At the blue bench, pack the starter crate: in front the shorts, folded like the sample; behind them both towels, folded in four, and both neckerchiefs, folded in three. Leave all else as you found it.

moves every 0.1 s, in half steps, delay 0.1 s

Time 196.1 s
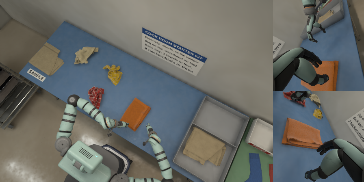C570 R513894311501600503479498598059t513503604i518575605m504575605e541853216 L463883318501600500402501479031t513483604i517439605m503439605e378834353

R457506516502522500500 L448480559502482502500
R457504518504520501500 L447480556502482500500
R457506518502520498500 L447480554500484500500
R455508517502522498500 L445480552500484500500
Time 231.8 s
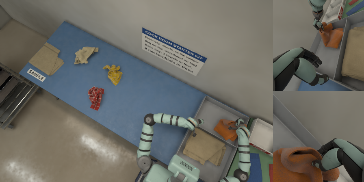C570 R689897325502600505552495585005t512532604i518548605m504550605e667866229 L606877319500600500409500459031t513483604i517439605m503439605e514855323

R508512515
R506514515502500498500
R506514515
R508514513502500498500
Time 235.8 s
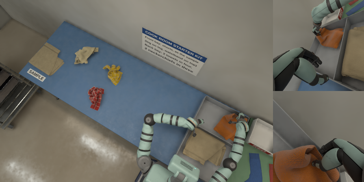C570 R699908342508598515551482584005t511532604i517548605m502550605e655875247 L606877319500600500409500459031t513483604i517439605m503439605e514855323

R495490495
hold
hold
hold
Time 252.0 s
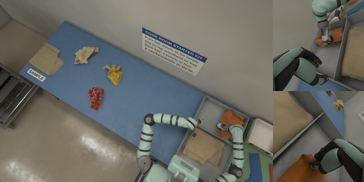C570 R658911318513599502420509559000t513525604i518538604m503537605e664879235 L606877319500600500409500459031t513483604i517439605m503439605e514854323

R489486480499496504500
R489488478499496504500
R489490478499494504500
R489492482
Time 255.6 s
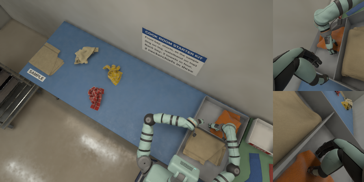C570 R650920319518598496418517554037t513514604i518565605m504563605e662883238 L606877319500600500409500459031t513483604i517439605m503439605e514854323

R496496499
R496496499
R496496499
hold
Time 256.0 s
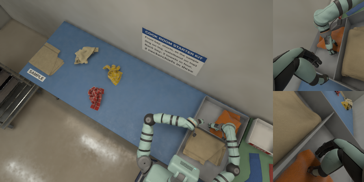C570 R650920319518598496418517554036t513515604i518563605m504564605e662883238 L606877319500600500409500459031t513483604i517439605m503439605e514854323

R496496497
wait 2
R496492501
R493488503
R489482504502500502500
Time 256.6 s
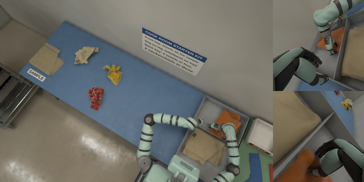C570 R649920319518598496418517554036t513515604i518563605m504564605e662883238 L606877319500600500409500459031t513483604i517439605m503439605e514854323

R489478506
R491474505502500502500
R494470501504500503500
R498466500501506504500
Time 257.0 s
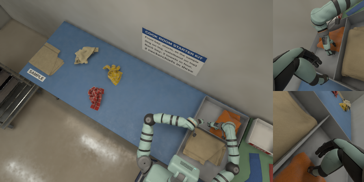C570 R647916321516599497417515554036t513515604i518563605m504564605e661881240 L606877319500600500409500459031t513483604i517439605m503439605e514854323

R502464498501512504500
R509460493501520504500
R514454490501526506500
R518450487501528508500
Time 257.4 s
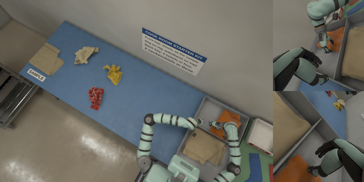C570 R648908321513599497422512562036t513515604i518563605m504564605e662877239 L606877320500600500409500459031t513483604i517439605m503439605e514854323

R523450483499528506500e511472483
R525454484499526506500e509472483
R527458484501528506500
R525464484501528504500
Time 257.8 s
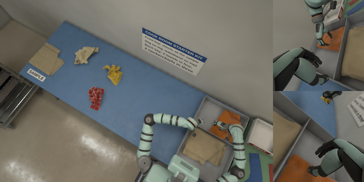C570 R653898318506600495436508577036t513515604i518563605m504564605e665871234 L606877319500600500409500459031t513483604i517439605m503439605e514855323

R523472483502528502500
R523476485502530502500
R523476485502530500500
R523476483502530500500
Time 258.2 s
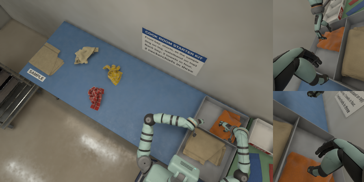C570 R660892315502600495458505590036t513515604i518563605m504564605e668867226 L606877319500600500409500459031t513483604i517439605m503439605e514855323

R525478484502530500500
R525478482502530500500
R525478482502530500500
R525480484502530498500
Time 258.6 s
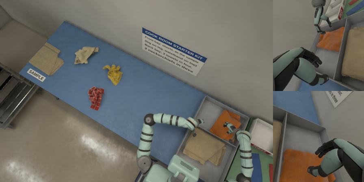C570 R666887311501600496480504598036t513515604i518563605m504564605e671864220 L606877319500600500409500459031t513483604i517439605m503439605e514855323

R527482484502530498500
R527484482502530500500
R527484480502530500500
R527486480502530500500
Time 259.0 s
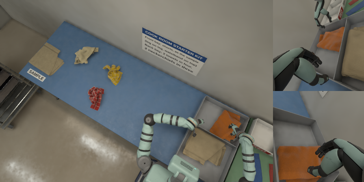C570 R671884308500600498500502600036t513515604i518563605m504564605e671862216 L606877319500600500409500459031t513483604i517439605m503439605e514855323

R529488480502530500500
R529490480502530498500
R529492480502528498500
R523494485502524500500
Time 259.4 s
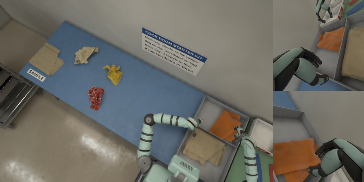C570 R679882304500600500526500597036t513515604i518563605m504564605e673860210 L606877319500600500409500459031t513483604i517439605m503439605e514855323

R516494488502518500500
hold
hold
hold
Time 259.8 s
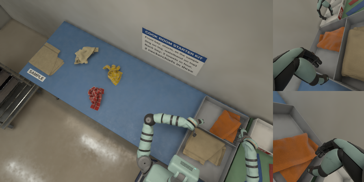C570 R682882302499600501536500593036t513515604i518563605m504564605e673860209 L606877319500600500409500459031t513483604i517439605m503439605e514855323

R492502499498494500500t500506500i500495500m500495500
R488510500496486499500
R483516503496478499500i500495500m500495500
R477520504494472499500t500504500i500495500m500495500
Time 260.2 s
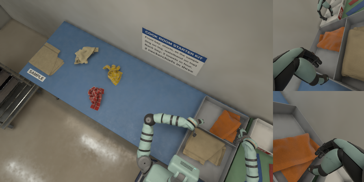C570 R681883302500600499531501595029t513518604i518560605m504560605e673860209 L606877319500600500409500459031t513483604i517439605m503439605e514855323

R477524504492468499500t500504500i500495500m500495500
R477524504492468501500i500495500m500495500
R477524504494470501500t499504500i500495500m500495500e497510520
R479524505494470501500t499504500i500495500m500495500
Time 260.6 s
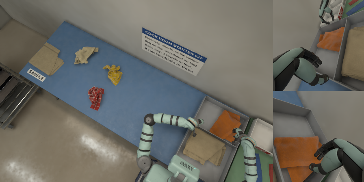C570 R677889303501600494509506599019t513523604i518554605m504555605e673863212 L606877319500600500409500459031t513483604i517439605m503439605e514855323

R481522503494470499500t500504500i500495500m500495500
R481524503492468499500t500504500i500495500m500495500
R481526503492468501500t500504500i500495500m500495500
R481526505494470501500t500504500i500495500m500495500
